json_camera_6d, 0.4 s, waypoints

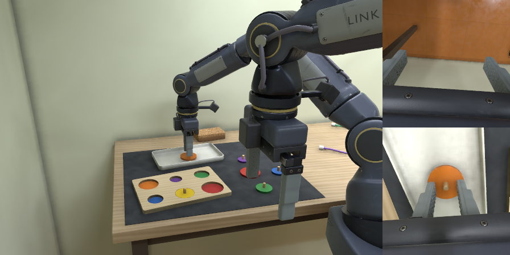R -10 75 1062, 1 94 35, 21 34 -92, 30. L 117 94 494, 1 94 35, 21 34 -92, 110. Camera 1273, -1 -94 -35
{"right": {"position": [-0.010, 0.075, 1.062], "rotation": [0.978, -0.086, 0.191, 0.209, 0.337, -0.918], "gripper": 0.030}, "left": {"position": [0.117, 0.094, 0.494], "rotation": [0.978, -0.086, 0.190, 0.208, 0.336, -0.918], "gripper": 0.110}}

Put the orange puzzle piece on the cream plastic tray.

{"right": {"position": [-0.011, 0.012, 1.038], "rotation": [0.978, -0.086, 0.191, 0.209, 0.337, -0.918], "gripper": 0.070}, "left": {"position": [0.118, 0.094, 0.494], "rotation": [0.978, -0.085, 0.190, 0.208, 0.338, -0.918], "gripper": 0.110}}
